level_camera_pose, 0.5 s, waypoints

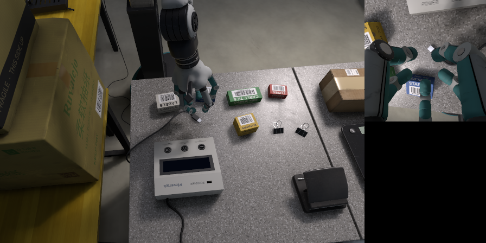R 39 587 375, 21 96 -20, -53 28 80, 43, tips 0 -31 146, 27 -9 146, 17 23 146, -17 23 146, -27 -9 146. Camera 683, -1 88 47, 100 1 0
R510647344521596480447528580043t500500500i500500500m500500500r500500500l500500500

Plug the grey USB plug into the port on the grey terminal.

R513658342531591471433542561046t500500501i503499501m501502501r499502501l497499501
